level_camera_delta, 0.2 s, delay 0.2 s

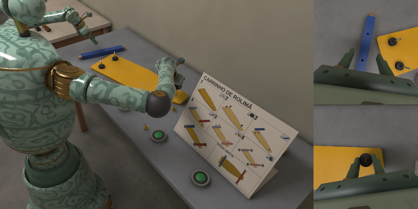R 104 764 994, 30 83 47, 84 0 -54, 34. L -389 737 1418, 46 86 21, 42 0 -91, 63. Base. Camera 1648, 0 67 74, 100 -1 0

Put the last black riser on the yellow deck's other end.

R501508500500500500490 L502513501
